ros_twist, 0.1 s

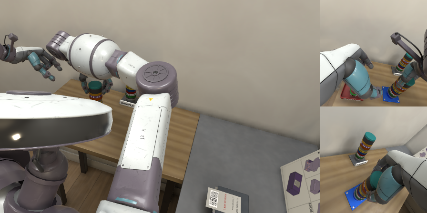R 655 362 166, 0 1 -100, 78 -63 0, 49, tips 21 21 153, 30 90 154, 5 91 154. L 567 509 231, 36 -61 -71, -84 -54 4, 44, tips 22 -14 153, 21 -102 155, 8 -54 92. Camera 16 -301 792, 71 36 -61, 53 -84 12

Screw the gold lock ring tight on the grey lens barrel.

right_twist: {linear: {x: 0.000, y: 0.000, z: 0.000}, angular: {x: 0.03, y: 0.01, z: -0.33}}
right_gripper: {position: 0.035}
right_thumb: {thumb_x: -0.005, thumb_y: -0.119, thumb_z: 0.020}
right_index: {index_x: 0.005, index_y: 0.066, index_z: 0.006}
right_middle: {middle_x: -0.005, middle_y: 0.027, middle_z: 0.006}
left_twist: {linear: {x: 0.000, y: 0.000, z: 0.000}, angular: {x: 0.00, y: 0.00, z: 0.00}}
left_gripper: {position: 0.044}
left_thumb: {thumb_x: 0.000, thumb_y: 0.000, thumb_z: 0.000}
left_index: {index_x: 0.000, index_y: 0.000, index_z: 0.000}
left_middle: {middle_x: 0.000, middle_y: 0.000, middle_z: 0.000}
